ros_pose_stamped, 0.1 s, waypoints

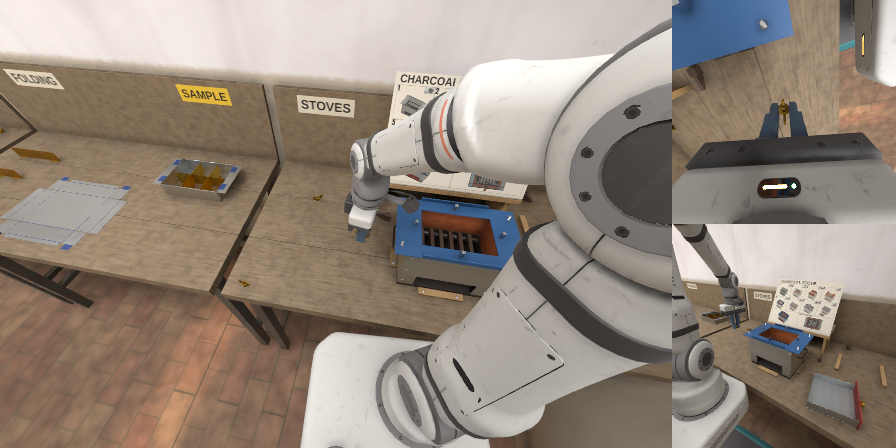R 367 130 175, 0 1 -100, -97 24 0, 14. Base. Camera -1 157 674, 62 6 -78, 10 -100 0
pose: {position: {x: 0.3672, y: 0.1302, z: 0.1752}, orientation: {x: -0.617, y: 0.787, z: 0.005, w: 0.003}}
gripper: {position: 0.0138}
base: {forward: 0.0000, left: 0.0000, turn_left: 0.000}

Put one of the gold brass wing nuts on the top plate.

pose: {position: {x: 0.3542, y: 0.0643, z: 0.2044}, orientation: {x: -0.800, y: 0.601, z: 0.002, w: 0.000}}
gripper: {position: 0.0000}
base: {forward: 0.0002, left: 0.0000, turn_left: 0.000}
